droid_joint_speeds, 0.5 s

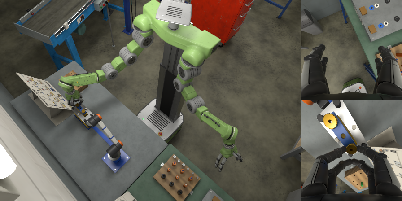R joints 14 46 7 59 121 147 141, 641 -331 190, 0 0 -100, 83 -55 0, 20, tips 18 -18 146, 18 18 146, -18 6 143, -18 -6 143. L joints 70 -6 73 56 37 -113 121, 269 719 261, 17 47 -87, 91 -42 -5, 126, tips 18 74 147, 18 -74 147, -18 -74 147, -18 74 147. Torso joints 760. Base. Camera 845 541 1505, -39 -32 -86, -68 73 4

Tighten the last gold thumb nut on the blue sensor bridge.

[0.00, -0.02, -0.02, 0.07, -0.05, 0.06, 0.40, 0.96, 0.000, 0.000, 0.000, 0.000, 0.000, 0.000, 0.000, 0.000, 0.000, 0.000, 0.000, 0.000, 0.00, 0.00, 0.00, 0.00, 0.00, 0.00, 0.00, 0.00, 0.000, 0.000, 0.000, 0.000, 0.000, 0.000, 0.000, 0.000, 0.000, 0.000, 0.000, 0.000, 0.000, 0.000, 0.000, 0.000]
